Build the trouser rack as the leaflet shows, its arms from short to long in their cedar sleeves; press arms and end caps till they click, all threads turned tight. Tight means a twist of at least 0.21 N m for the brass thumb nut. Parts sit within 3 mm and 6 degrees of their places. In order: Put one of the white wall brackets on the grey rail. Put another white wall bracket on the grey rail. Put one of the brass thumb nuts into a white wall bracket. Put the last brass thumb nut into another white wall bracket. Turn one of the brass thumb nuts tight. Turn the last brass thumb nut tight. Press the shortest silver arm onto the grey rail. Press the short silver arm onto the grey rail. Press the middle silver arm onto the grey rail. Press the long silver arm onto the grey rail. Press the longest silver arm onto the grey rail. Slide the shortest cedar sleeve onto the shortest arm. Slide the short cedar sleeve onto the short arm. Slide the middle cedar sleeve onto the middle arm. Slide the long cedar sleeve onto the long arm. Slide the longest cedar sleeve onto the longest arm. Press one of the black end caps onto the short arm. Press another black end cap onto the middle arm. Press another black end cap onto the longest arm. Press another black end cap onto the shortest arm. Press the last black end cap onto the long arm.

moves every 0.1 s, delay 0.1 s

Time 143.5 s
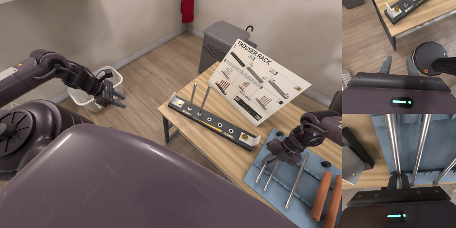C560 R613663278472591469575500434011e620556240 L443629338548587513526500404041e380557262 E531560

R497477510510491492500
R495476518515487489500
R493475524518483488500
R491477528521481488500
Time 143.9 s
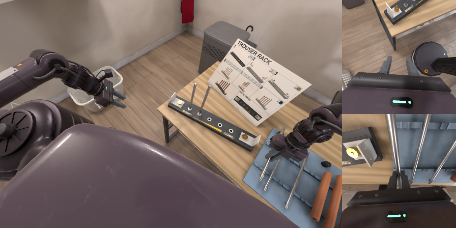C560 R611653285489598483585500447011e623547232 L443629338548587513526500403041e380557262 E531560

R490480529522481489500
R488483528523482491500
R486484528524483493500e504496479
R480485530525485494500
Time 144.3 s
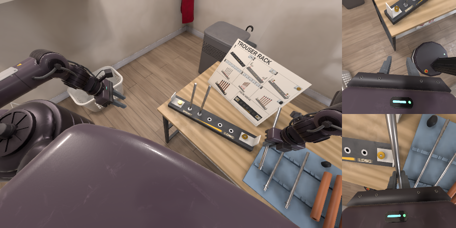C560 R607645296504599511595500470011e625544225 L443629338548587513526499403041e380557262 E531560

R474485531526486495500
R467486532525487496500
R462487534524489498500e501509499
R458489535523492499500e499511510 Le500499502
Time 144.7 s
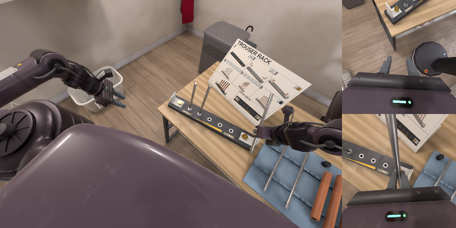C560 R593638312504585552600500493011e627546218 L443629338548587513526500403041e380557263 E531560

R454490535521493500500e497515518
R452491535520495500500e495518527
R452492534519498500500e492520534
R456496530516500500500e487522539
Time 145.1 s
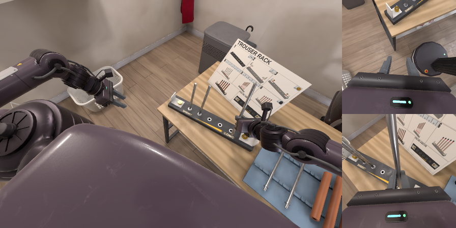C560 R575634326499568574600500502011e625551225 L444629338548587513526500404041e380556263 E531560

R461499526514501500500e485522537
R469503520513501500500e484521532
R477505515511501500500e484519527
R487507509508500500500
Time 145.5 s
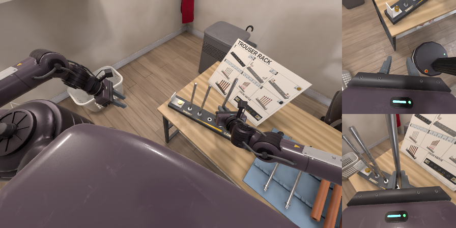C560 R559633337500550587600500500011e619560240 L444629338548587513526499404041e380556262 E531560

R493508504506500500500
hold
Re499506499
hold
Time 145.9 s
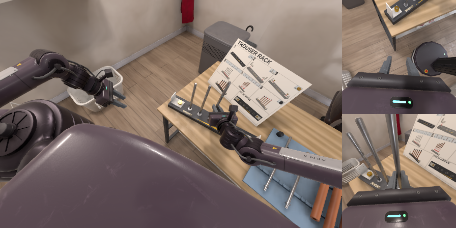C560 R555636340500542591600500500011e615566245 L444629338548587513526500404041e380556262 E531560

R500500498
R500500499
R500502499
R501504499e499507498
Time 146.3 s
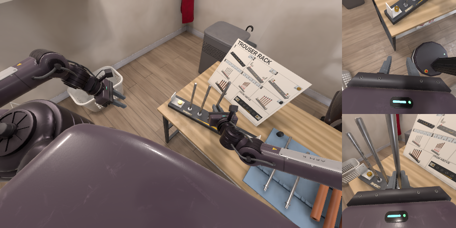C560 R554636340500542591600500500011e615566245 L444629338548587513526500404041e380556262 E531560

R501505498e499512495
R501505498501500501500e499510496
R501505499e498506500
R500505499e498504501
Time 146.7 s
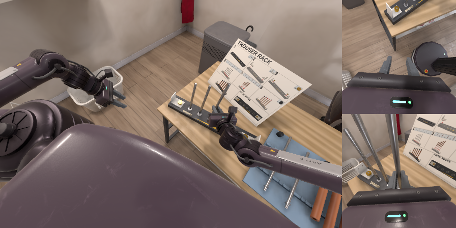C560 R555639340500542591600500500011e615570244 L444629338548587513526500404041e380556262 E531560

R499505499
R500504498
R500502498
hold
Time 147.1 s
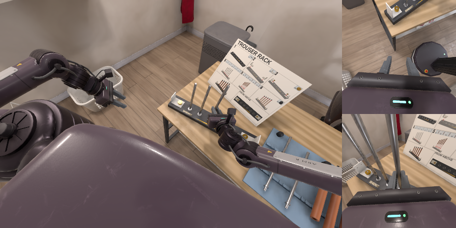C560 R555641340500542591600500500011e614571244 L444629338548587513526499404041e380556262 E531560

hold
hold
R501502499
R500504499
R500505498
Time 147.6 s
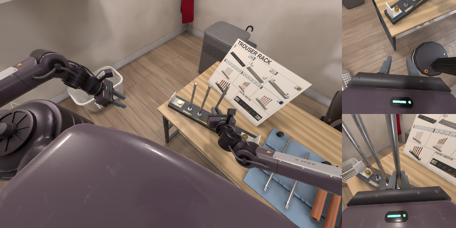C560 R555642340500542591600500500011e614572244 L444629338548587513526500403041e380556262 E531560

R500504498
R500505499
R500505499
R500504499
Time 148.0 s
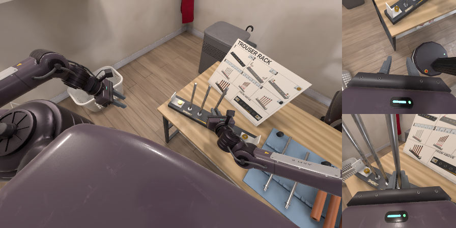C560 R555644340500542591600500500011e613573245 L444629338548587513526500404041e380556262 E531560

R500506498
R500508499
R500510499
R500510498e498507498
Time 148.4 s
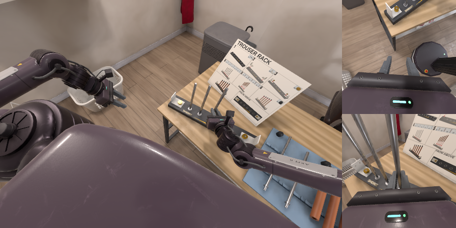C560 R555645341500541591600500500011e613574245 L444629339548587513526500403041e380556263 E531560

Re499506497
R500510498498499500500
hold
hold
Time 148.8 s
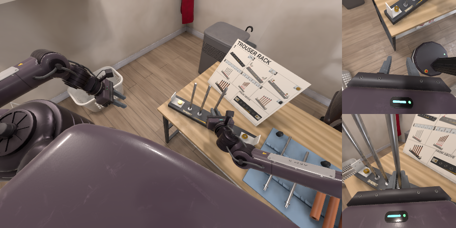C560 R555645341500540592600500500011e613575245 L444629339548587513526500404041e380556264 E531560

R500506498
R500503498
R500500498
R500497498
R500496498
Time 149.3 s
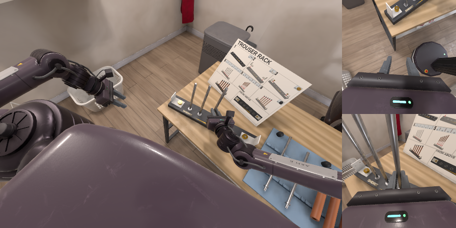C560 R555645340500541591600500500011e613575243 L444629338548587513526499404041e380556263 E531560

hold
hold
R500498499
R500499499500500500517
hold
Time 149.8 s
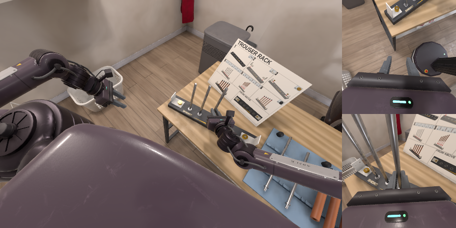C560 R555645340500542591600500500011e613575243 L444629338548587513526500404041e380556262 E531560

hold
hold
hold
hold
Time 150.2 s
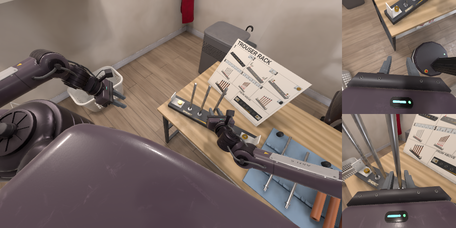C560 R555644340500542591600500500028e613575243 L444629338548587513526499404041e380556262 E531560

hold
hold
R500497492
R500494485
R501491478499500500500
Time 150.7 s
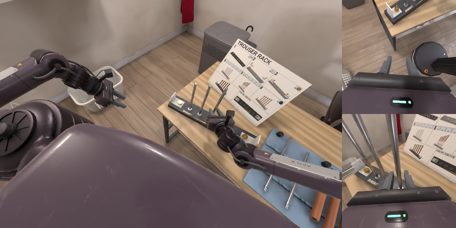C560 R555644339499542591600500501028e614575243 L444629338548587513526499404041e380556262 E531560

R503489473498500500500e511498478
R513491470495501500500
R526495468491503500500
R539498468489505501500
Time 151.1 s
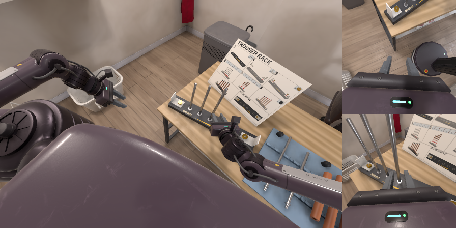C560 R559640327501548588600500499028e621570229 L444629338548587513526499403041e380556262 E531560

R548502466487506501500e516474453
R552506464486507501500e511475454
R552509463486508502500e506478457
R551511461486508503500e502481459
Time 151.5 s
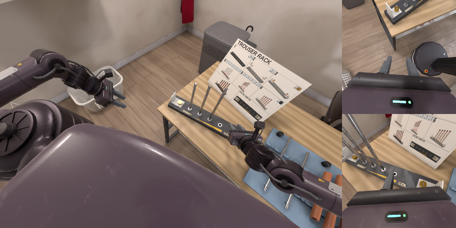C560 R580642312508564576599500490028e626560209 L444629338548587513526500403041e380556263 E531560

R550511459485509503500e500483462
R549512456484510503500e497486467
R548513454483511504500
R547513451482512506500
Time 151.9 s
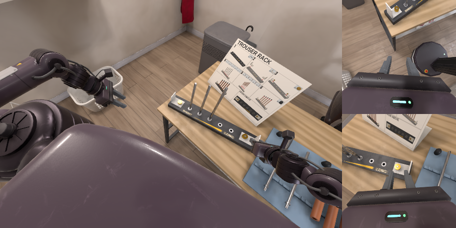C560 R599646297514578561597500478028e626555196 L444629338548587513526499403041e380556263 E531560

R545512449481513507500
R544509448480514508500
R543508449480515509500
R543507453480516510500
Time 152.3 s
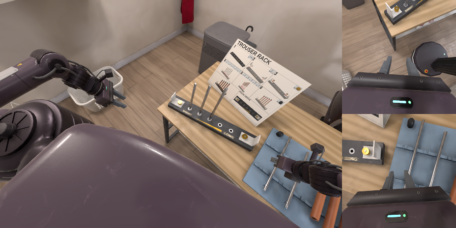C560 R619651276514593534591501459028e624552186 L444629339548587513526500404041e380556263 E531560

R540506459481516511500
R532508470485514510500e507497519
R524512481489511508500
R515511491494508505500
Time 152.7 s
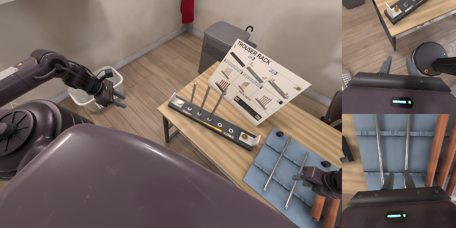C560 R637655258503600504579501438028e625551191 L443629339548587513526500403041e380556263 E531560

R505511495497504502500
R501506498
R500501499500501499500
hold
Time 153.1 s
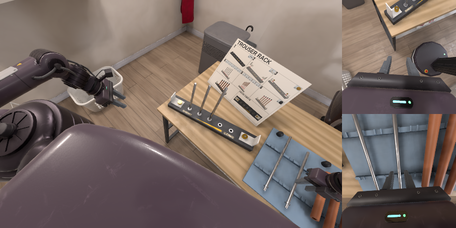C560 R640659256499600500575500434028e625551194 L443629338548587513526500404041e380556263 E531560

hold
hold
hold
R500506499
R499514499
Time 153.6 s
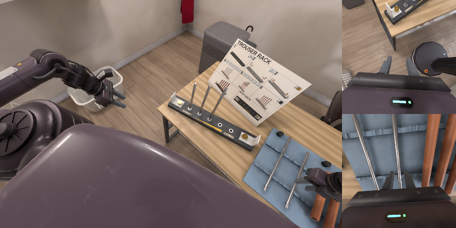C560 R640660256500600500574500433028e626552194 L443629338548587513526500404041e380556263 E531560

R499521500
R500525500
R500521499
R499513499
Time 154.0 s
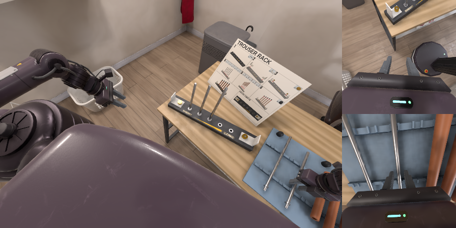C560 R640669256500600500574500433028e626554198 L443629338548587513526500404041e380556263 E531560

R499505499500500500500
hold
hold
R500499500500500500472
hold
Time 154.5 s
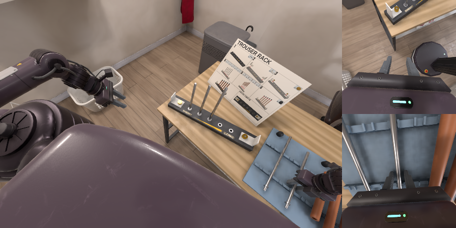C560 R640671256500600500575500433028e626555199 L443629338548587513526500404041e380556263 E531560

hold
hold
hold
hold
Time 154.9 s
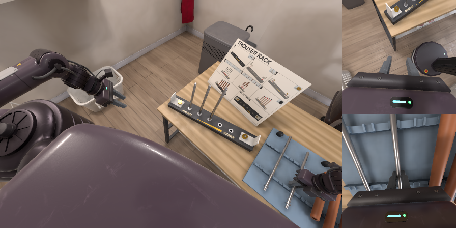C560 R640671256500600500574500433011e626555199 L443629338548587513526500404041e380556263 E531560

hold
hold
R499493499
R499486499
R500477500501499499500
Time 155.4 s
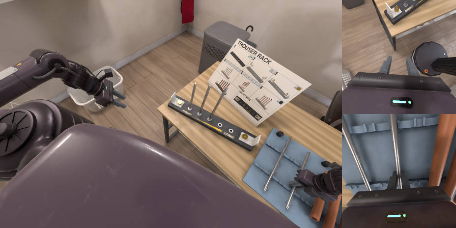C560 R640668256500600500575500433011e626554198 L443629338548587513526500403041e379556263 E531560

R499471501503498497500
R494470505508494494500
R488473511513490490500
R480475521517487487500
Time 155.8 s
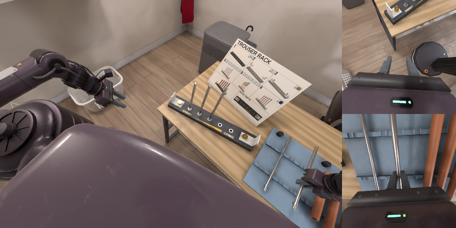C560 R638658258506599509579500439011e625552190 L443629338548587513526500403041e379556263 E531560

R474475530519485487500
R470477535520486489500
R468480538520487490500
R469483538519487491500
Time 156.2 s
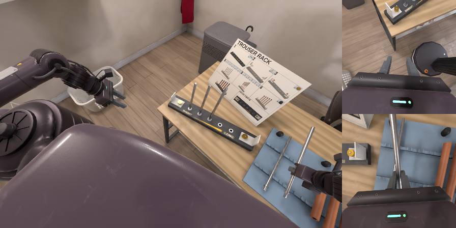C560 R626647272519590539590500457011e620551177 L444629339548587513526500403041e380556263 E531560

R470484537518488493500
R471485537517489495500
R471486536516490495500
R470487535516490496500e509504519
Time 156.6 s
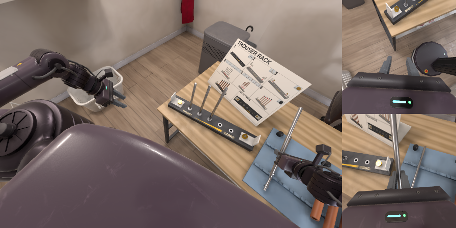C560 R613640288518574564596500473011e620552178 L444629339548587513526500404041e380556263 E531560

R469487535516490497500
R470487536516491497500
R468489536516491497500
R466489537517491498500
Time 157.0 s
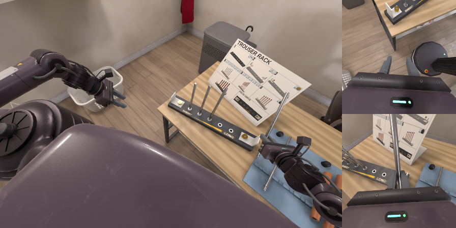C560 R599635304511556582599500487011e624555188 L444629339548587513526500404041e380556263 E531560

R465490537517492499500
R464492536517494499500e501524548
R464494534518496499500e496529550
R465497532518497499500e489536549
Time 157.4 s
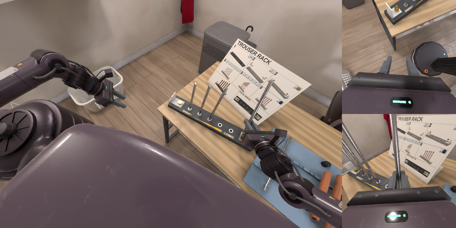C560 R584631320502533594600500498011e626564206 L444629338548587513526500404041e380556263 E531560

R466500529518498499500e482540545
R472505523517499500500e478539538
R479509515514500500500e477535529
R488509507510500500500
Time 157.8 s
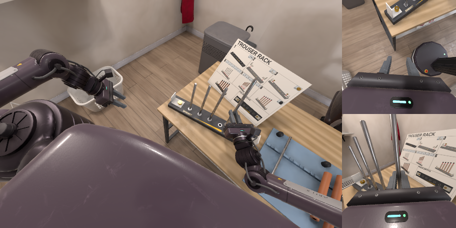C560 R570633332500506600600500500011e616583227 L444629338548587513526500404041e380556262 E531560

R495507502507500500500
R499504499
hold
hold
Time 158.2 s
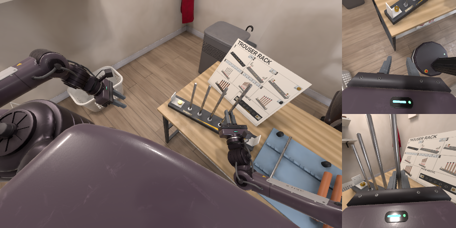C560 R568635333500500600600500500011e613588229 L444629338548587513526500404041e380556262 E531560

R500502499
R501504499
R501505499
R501505499
R500505499
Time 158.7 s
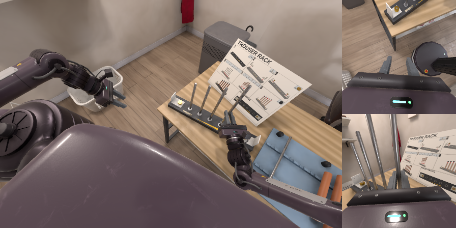C560 R568637333500500600600500500011e612589229 L444629338548587513526499404041e380556262 E531560

R500505499
R500505499
R500504499
R500502499
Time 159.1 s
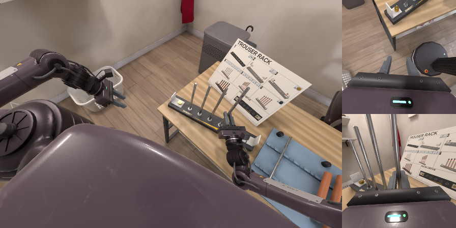C560 R568640333500500600600500500011e611590230 L444629338548587513526500404041e380556263 E531560

hold
hold
R500502499
R500504499
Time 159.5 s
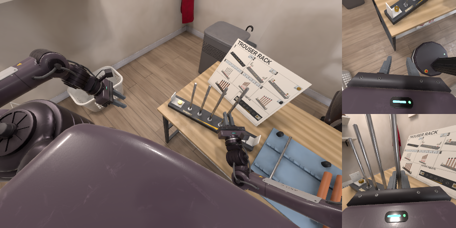C560 R568640333500500600600500500011e611590230 L444629338548587513526500404041e380556263 E531560

R500505499
R501504499
R500504499
R500505499
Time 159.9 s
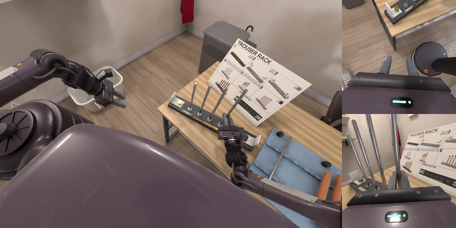C560 R568643333500500600600500500011e610592230 L444629338548587513526500404041e380556263 E531560

R500504499
R500506499
R500508499
R500510499
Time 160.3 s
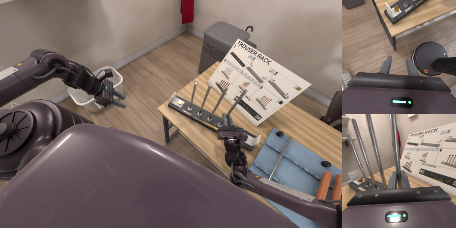C560 R569643334500499600600500500011e609593231 L444629339548587513526500403041e380556263 E531560

R500510498
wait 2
R500506498
R500503498e503496502
R500500499
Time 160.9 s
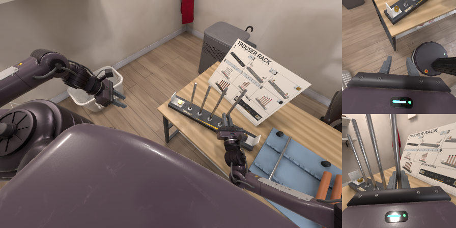C560 R569643334500498600600500500011e608593231 L444629339548587513526500404041e380556264 E531560

R500497499
R500496499
hold
hold
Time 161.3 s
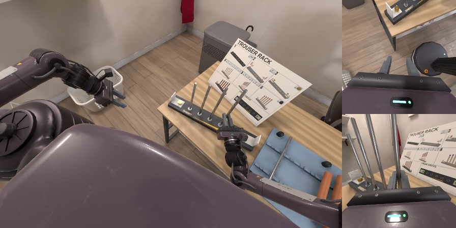C560 R568643333500500600600500500011e609592230 L444629338548587513526499404041e380556262 E531560

R500497499
R500499499500500500517
hold
hold
hold
